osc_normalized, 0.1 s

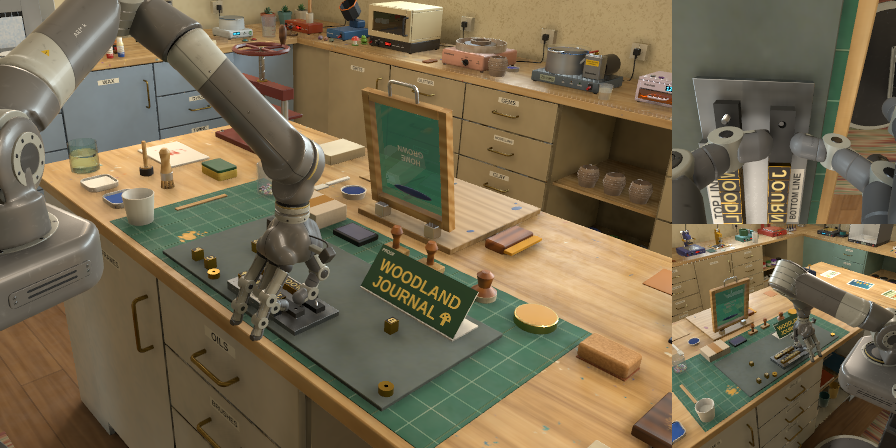R 470 -157 41, -4 1 -100, -98 22 4, 13, tips 0 -21 158, 30 95 176, 0 15 160, -30 95 176. Base. Camera -332 -832 693, 74 53 -42, 59 -81 2

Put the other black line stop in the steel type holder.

[-0.001, -0.001, -0.011, 0.000, 0.000, 0.000, 1.00, 0.000, 0.000, 0.000, 0.000, 0.000, 0.000, 0.000, 0.000, 0.000, 0.000, 0.000, 0.000, 0.000, 0.000, 0.000]
